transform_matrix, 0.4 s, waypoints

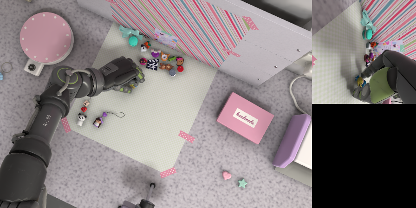R 641 -151 776, -11 -57 -82, 98 -19 0, 14, tips 16 29 114, 18 69 113, 6 50 71, -12 46 63, -26 44 58. Camera 543 -262 1673, 8 4 -100, 42 -91 0
matrix: 0.156 0.981 -0.112 0.641 0.802 -0.192 -0.566 -0.151 -0.577 -0.001 -0.817 0.776; gripper: 0.014; thumb: 0.016 0.029 0.114; index: 0.018 0.069 0.113; middle: 0.006 0.050 0.071; ring: -0.012 0.046 0.063; little: -0.026 0.044 0.058

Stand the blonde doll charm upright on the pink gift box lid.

matrix: 0.156 0.981 -0.112 0.642 0.802 -0.192 -0.566 -0.151 -0.577 -0.002 -0.817 0.774; gripper: 0.000; thumb: 0.016 0.036 0.113; index: 0.019 0.064 0.113; middle: 0.006 0.050 0.070; ring: -0.012 0.046 0.062; little: -0.026 0.044 0.057
